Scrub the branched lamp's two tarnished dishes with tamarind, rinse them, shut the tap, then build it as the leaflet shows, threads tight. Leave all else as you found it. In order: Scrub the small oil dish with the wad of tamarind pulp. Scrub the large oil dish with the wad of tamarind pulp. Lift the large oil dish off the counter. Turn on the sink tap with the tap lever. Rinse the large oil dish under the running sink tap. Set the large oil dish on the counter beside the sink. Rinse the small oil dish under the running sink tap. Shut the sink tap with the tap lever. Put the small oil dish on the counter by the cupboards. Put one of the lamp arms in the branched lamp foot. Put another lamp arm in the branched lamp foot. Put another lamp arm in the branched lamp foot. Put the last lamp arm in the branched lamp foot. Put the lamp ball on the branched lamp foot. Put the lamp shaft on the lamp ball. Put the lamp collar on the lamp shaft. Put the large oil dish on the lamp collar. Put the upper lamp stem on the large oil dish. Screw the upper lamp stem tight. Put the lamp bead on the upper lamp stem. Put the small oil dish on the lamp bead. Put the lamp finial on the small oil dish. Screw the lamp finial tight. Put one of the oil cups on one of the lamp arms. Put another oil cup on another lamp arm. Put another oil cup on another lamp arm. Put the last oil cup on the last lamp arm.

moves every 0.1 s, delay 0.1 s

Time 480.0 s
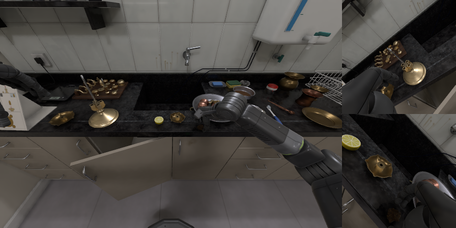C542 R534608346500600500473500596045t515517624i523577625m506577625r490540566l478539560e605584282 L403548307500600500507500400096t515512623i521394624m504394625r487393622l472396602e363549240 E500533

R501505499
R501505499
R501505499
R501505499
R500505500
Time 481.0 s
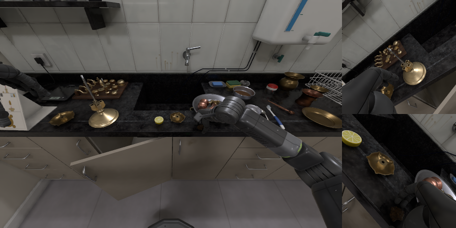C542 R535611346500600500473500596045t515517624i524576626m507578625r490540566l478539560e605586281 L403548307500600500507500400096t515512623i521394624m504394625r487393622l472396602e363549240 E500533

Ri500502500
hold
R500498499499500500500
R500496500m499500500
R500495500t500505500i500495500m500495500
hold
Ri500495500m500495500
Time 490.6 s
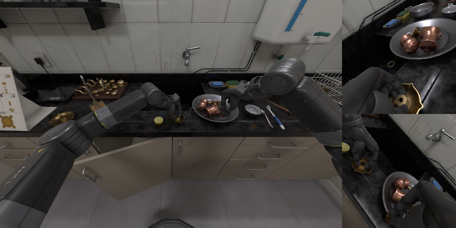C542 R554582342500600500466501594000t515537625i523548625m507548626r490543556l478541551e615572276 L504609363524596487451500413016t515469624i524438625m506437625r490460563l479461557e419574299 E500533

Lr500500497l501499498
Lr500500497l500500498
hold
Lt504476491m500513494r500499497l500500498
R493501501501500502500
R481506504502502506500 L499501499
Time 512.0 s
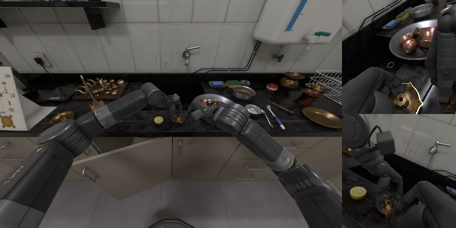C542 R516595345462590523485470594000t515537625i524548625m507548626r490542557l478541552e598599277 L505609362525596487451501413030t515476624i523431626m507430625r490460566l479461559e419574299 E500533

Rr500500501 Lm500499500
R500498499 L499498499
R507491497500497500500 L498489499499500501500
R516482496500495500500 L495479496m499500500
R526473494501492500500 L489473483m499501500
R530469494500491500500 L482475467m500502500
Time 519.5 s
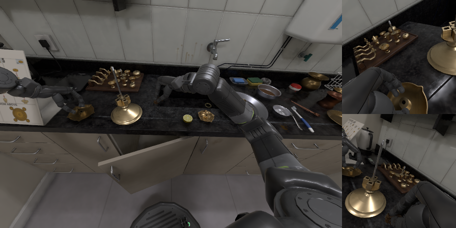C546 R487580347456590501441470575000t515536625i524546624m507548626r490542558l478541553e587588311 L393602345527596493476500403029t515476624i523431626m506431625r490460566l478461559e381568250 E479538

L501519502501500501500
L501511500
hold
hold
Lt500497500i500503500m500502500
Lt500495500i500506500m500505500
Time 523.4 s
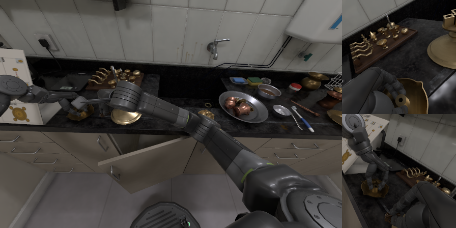C546 R428591332460591504447473581000t515538625i524548625m506548626r490543557l478541552e528590314 L393607346526596494475501403016t514470624i524439625m505438625r490457556l478458551e382571250 E479538

R445510503500502500500i497493497e457477493
R448510503500502500500r500500499l500500499e463466497
R459509506500502500500e471466499
R471511506e478477497
R484514508e489486498
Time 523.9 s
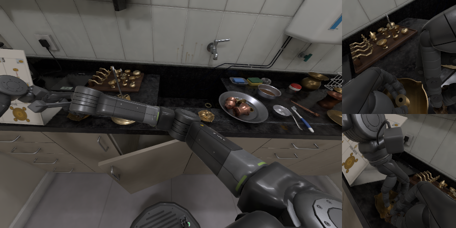C546 R403596334462592505450474582000t515538625i524548625m506548626r490543556l478542551e511578312 L393607346526596494475501403016t514470624i524439625m505438625r490457556l478458551e382571250 E479538

R491516509e495490500
R495517509e498491501 Lt505475491
R497515508t501513496m499493496e498492501
R499509505t501509497i499496498m499495497e498495501
Rt501508498r500500501l501500501
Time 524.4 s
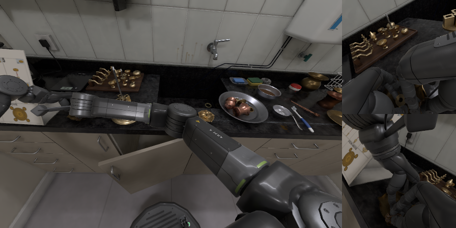C546 R398604338461592505450474583000t515538625i524548625m506548626r490543556l478541551e509574312 L393608346526596494475501403016t515470624i524439625m506438625r490457556l478458551e382571250 E479538

Rm500495498
Rt501509497m500494497
Rt501510497i498494498
R506500503t501512496m499492496
R515500511500501500500t501513496i497493498r500500499
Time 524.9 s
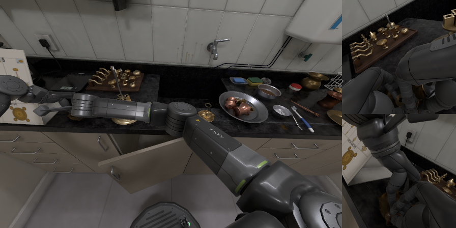C546 R399605338461592505450474583000t515538625i525548625m506549626r490543557l478541552e510574312 L393607346526596494475501403016t515470624i524439625m506438625r490457556l478458551e382571250 E479538

R519500521t501515494i497493497m499491495l500500499
R515500528t501513496i497494498m500492496
Rt501514495
R501499496t501515495i497494498
R494499479
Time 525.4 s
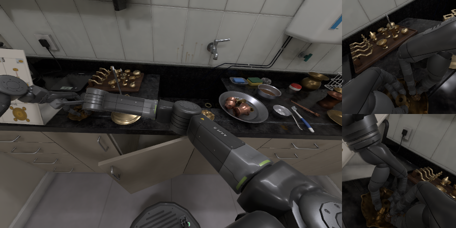C546 R404605346461592505451474583000t515538625i524548625m508548626r490543556l478541551e514574314 L393607346526596494475501403016t515470624i524439625m506438625r490457556l478458551e382571250 E479538

R486500474
R489500484t501514496
R503500500t501515495
R514499517 Lt505475491i497514495
R515500527
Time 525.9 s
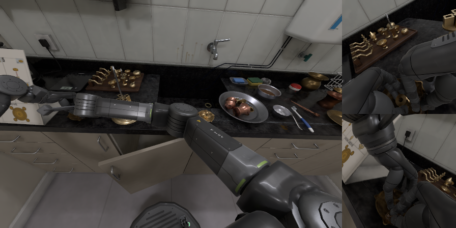C546 R402605340461592506451474583000t516538625i523547625m508549627r490543556l478541551e513575314 L394607346527596494475501403016t516470624i524439625m506438624r490457556l478458551e383571250 E479538

hold
R501499497t501513496i498494498
R494499479t501514495
R486500473t501515494i498493497
R489500484t501513495i498493497
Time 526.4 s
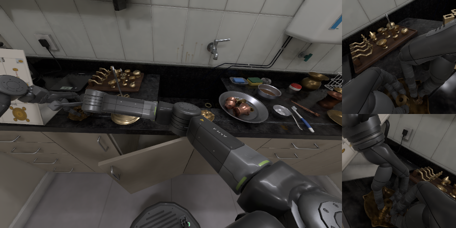C546 R402605342461592506451474583000t516538625i524548625m508549627r490543556l478541551e512576313 L393607346526596494475501403016t517470624i524439625m505438624r490457556l478458551e382571250 E479538

R503500501t501515495
R514500517t501514496 Lt502475491i497515494m501510496
R514500527t500512496i497494498m498493496
R508500518t500511497
R502500497t500509497i498495498m498494497
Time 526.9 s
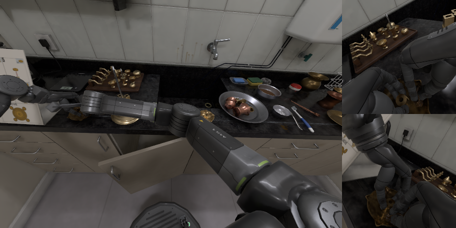C546 R404606346461592506451474583000t516538625i524548625m508549627r490543556l478541551e514576314 L393608346526596494475501403016t517470624i525439625m507438624r490457556l478458551e382571250 E479538

R494500479t500511496i498495498m498493496
R486500474t500513496i498494498
Rt501514495m498492495
R504500500t501515494i498493497m498491495
R514500517t501513495m498492496
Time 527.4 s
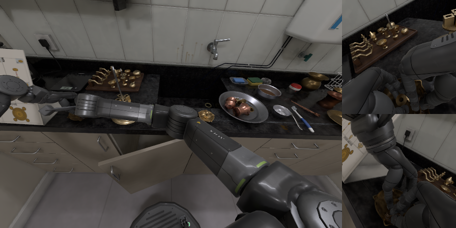C546 R400606339461592506451474583000t516539625i524548625m507549626r490543556l478541551e511577312 L393608346526596494475501403016t516470624i525439625m507438625r490457556l478458551e382571250 E479538

R514500527t501515495m498491496
hold
R502500497
R495500480
R487500474m498491495
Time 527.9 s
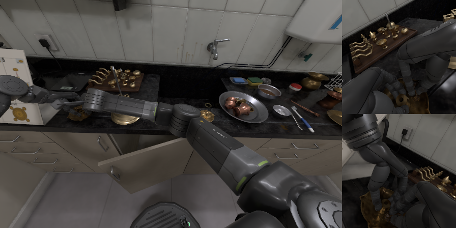C546 R403606344461592506451474583000t516538625i525548625m508549627r490543556l478541551e513578313 L393608346526596494475501403016t517470624i525439625m507438625r490457556l478458551e382571250 E479538

R489500483
R503500500
R514500517
R514500527 Lt501475491m499509497
hold
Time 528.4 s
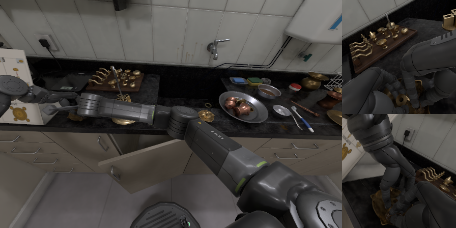C546 R403606343461592506451474583000t516539625i525548625m508549627r490543556l478541551e513578313 L393608346526596494475501403016t517470624i525439625m507438625r490457556l478458551e382571250 E479538

R502500497
R495500480
R486500474
R489501483
R503500500
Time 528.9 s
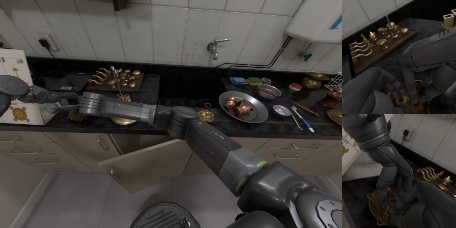C546 R400606339461592506451474583000t516539625i525548625m508549627r490543556l478541551e510579311 L393607346526596494475501403016t516470624i525439625m507439625r490457556l478458551e382571250 E479538

R514500517
R514500527
R509500524
R504500515
hold
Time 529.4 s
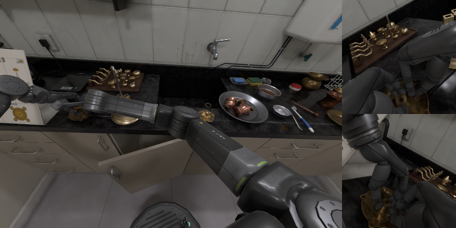C546 R404606347461592505451474583000t517539625i525548625m508549627r490543556l478541551e513578313 L393607346526596494475501403016t516470624i525439625m507439625r490457556l478458551e382571250 E479538

hold
hold
R502500495
R500500484
R495500475
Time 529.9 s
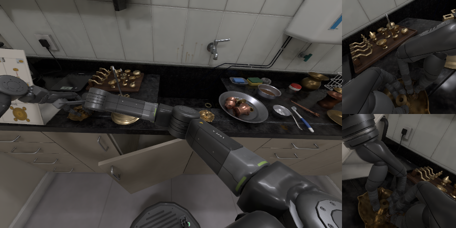C546 R404606346461592506451474583000t516539625i525548625m508549627r490543556l478541551e513579313 L393608346526596494475501403016t516470624i525439625m507439625r490457556l478458551e382571250 E479538

R486500473
R489501483
R503500500
R514500516
R514500527
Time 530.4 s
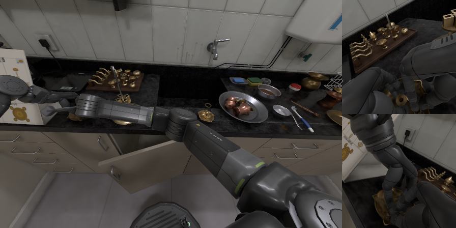C546 R402606342461592506451474583000t517539625i525548625m508549627r490543556l478541551e512580312 L394608346527596494475501403016t516470624i525439625m507439625r490457556l478458551e382571250 E479538

Lt500475491m499509496
R502500498
R495500480
R487500474
hold
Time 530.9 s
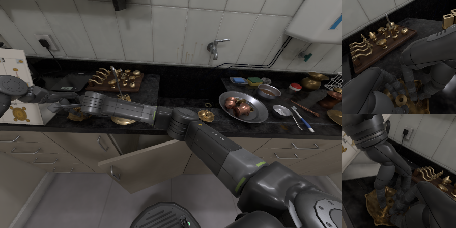C546 R401606341461592506451474583000t516539625i525548625m508549627r490543556l478541551e511580311 L393607346526596494475501403016t516470624i524440625m506439625r490457556l478458551e382571250 E479538

R503500500
R514500516
R514500527
R508501519
R502500497
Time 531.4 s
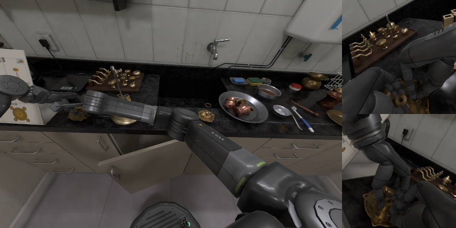C546 R403606346461592505451474583000t517539625i525548625m508549627r490543556l478541551e513580312 L393608346526596494475501403016t516470624i524440625m506439625r490457556l478458551e382571250 E479538

R495500480
R487500475
hold
R503500500
R514500516
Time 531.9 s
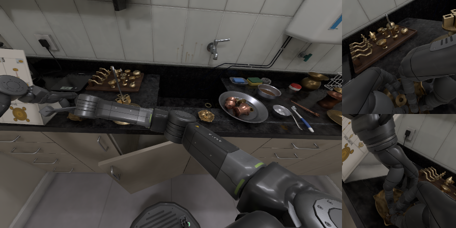C546 R401606340461592506451474583000t516539625i525548625m508549627r490543556l478541551e510581310 L394608346527596494475501403016t516470624i524440625m506439625r490457556l478458551e382571250 E479538

R514500526
hold
R502500497
R495500480
R487500475
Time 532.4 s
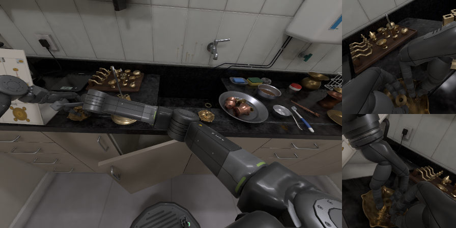C546 R403606343461592506451474583000t517539625i525548625m508550627r490543556l478541551e512581311 L393608346526596494475501403016t516470624i524440625m506439625r490457556l478458551e382571250 E479538

R489501483
R503501500
R513500516
R514500526
hold
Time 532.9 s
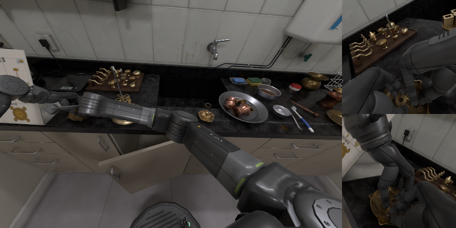C546 R403607344461592506451474583000t517539625i525548625m508549627r490543556l478541551e512582311 L393608346526596494475501403016t516470624i524440625m506439625r490457556l478458551e382571250 E479538

R502500497
R495500481
R487499474
R489500483
R503500500
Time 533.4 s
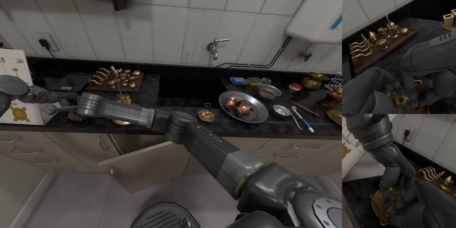C546 R400606339461592506451474583000t516539625i525548625m508549627r490543556l478541551e510582309 L393608346526596494475501403016t516470624i524440625m506439625r490457556l478458551e382571250 E479538

R514501516
R514500527
R508501519
R502500498
R495500480
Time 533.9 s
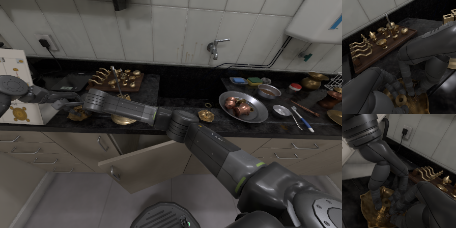C546 R403607345461592505451474583000t517539625i525548625m508549627r490543556l478541551e512582311 L393608346526596494475501403016t516470624i524440625m506439625r490457556l478458551e382571250 E479538

R487500474
R485500478
R490500487
hold
hold
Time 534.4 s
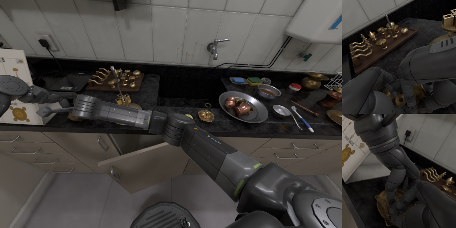C546 R399606339461592506451474583000t516539625i525548625m508549627r490543556l478541551e508583308 L393608346526596494475500403016t515470624i524440625m506439625r490457556l478458551e382571250 E479538

hold
R502491492e502492505
R505481487e506483510
R510472477e511476515
R516472472e514474516
R516477473t500513495i496493497m497491495e513476514
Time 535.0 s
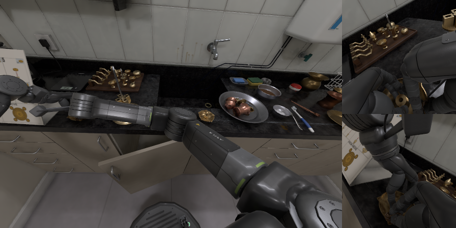C546 R401599333461592506451474583000t516539625i525548625m508549627r490543556l478541551e512575313 L393608346526596494475501403016t515470624i524440625m506438625r490457556l478458551e382571250 E479538

R513484479t500514495e510478511
R508491488e505485506
Rt501513496m499492496
Rt500509497i499495498m499494497
Rt500507497r500500501l501500501
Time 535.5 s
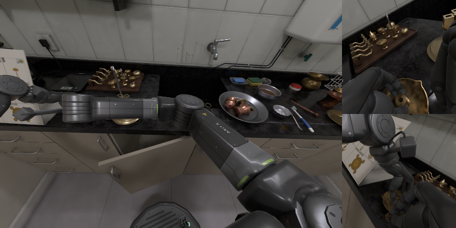C546 R406594326461592506451474583000t515539625i524549625m507549626r490543556l478541551e515569316 L393608346526596494475501403016t515470624i524440625m506438625r490457556l478458551e382571250 E479538

hold
Rt500508498r500500502l501500502
hold
R502498500l500499501
hold
Rr500499500
R501499500
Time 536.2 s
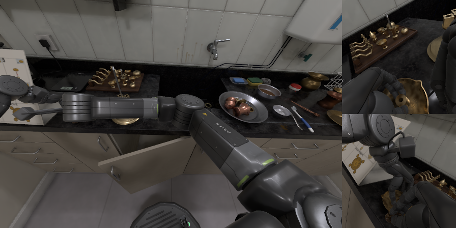C546 R406594326461592506451474583000t515538625i525548625m506549626r490542558l478540553e515569316 L393608346526596494475501403016t515470624i524440625m506438625r490457556l478458551e382571250 E479538

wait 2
R515500500500500499500 L500490498
R531500501499500498500 L497480494
R548500502499500497500 L490477480t502478493i497512496m500509496
R557499501499500497500t500509497e546501516 L484482463t504477492i497513496m500511495e478495466
R561500500500500496500t501511496i498495498m499493496r500501499l500501499e551499514 L476490449t505476491i497514495m500512494e474499454
